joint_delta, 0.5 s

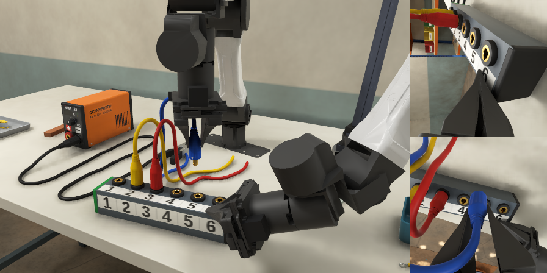R joints 26 26 67 85 90 -19, 379 -156 940, 2 2 -100, -71 71 0, 21. L joints 31 34 113 -29 52 71, 428 -76 856, 30 -88 -37, -10 35 -93, 0. Camera 851 261 1179, -72 -60 -34, -64 77 0

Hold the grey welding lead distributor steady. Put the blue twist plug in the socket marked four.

R471596421490500475490
